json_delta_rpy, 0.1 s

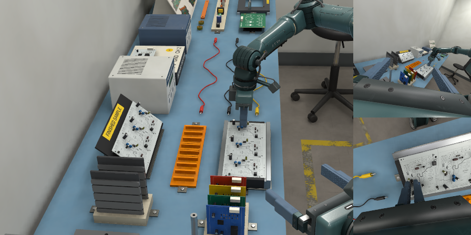R 400 -278 48, 2 0 -100, 8 100 0, 9. L 335 329 320, 55 -83 -7, -83 -55 0, 110. Base. Camera 467 989 881, 9 -84 -54, -100 -7 -5

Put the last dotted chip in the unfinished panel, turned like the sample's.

{"right": {"position": {"x": 0.1, "y": -1.4, "z": 3.7}}}
